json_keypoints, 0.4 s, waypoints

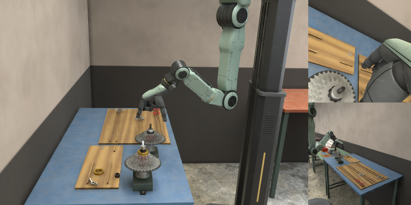R 433 171 203, 0 0 -100, 98 -18 0, 80, tips 20 -12 148, 20 121 150, 8 53 90, -13 49 80. Base. Camera 298 1452 678, 9 -95 -30, -99 -10 2
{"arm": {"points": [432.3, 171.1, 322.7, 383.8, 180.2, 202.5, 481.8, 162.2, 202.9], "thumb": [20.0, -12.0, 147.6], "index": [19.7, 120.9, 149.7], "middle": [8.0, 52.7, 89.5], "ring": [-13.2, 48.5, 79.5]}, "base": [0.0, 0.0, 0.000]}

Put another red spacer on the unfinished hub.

{"arm": {"points": [435.6, 95.2, 323.5, 398.2, 104.0, 203.6, 473.3, 92.8, 203.4], "thumb": [19.2, 7.0, 148.2], "index": [19.8, 109.7, 150.1], "middle": [8.0, 52.8, 89.4], "ring": [-13.2, 48.5, 79.6]}}
